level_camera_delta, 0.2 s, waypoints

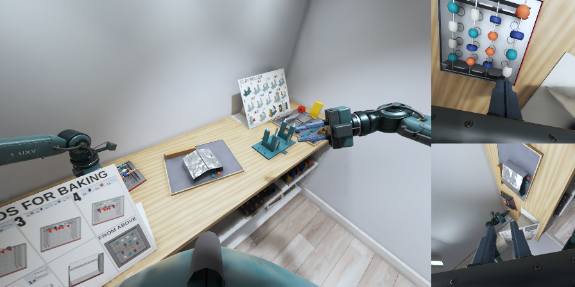R 266 295 385, -90 40 19, 29 85 -43, 24. L -422 500 336, -4 100 -5, 74 0 -67, 1. Base. Camera 575, 0 65 76, 100 0 0

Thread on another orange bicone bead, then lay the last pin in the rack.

R500500500 L491517493500500500499 B500500500
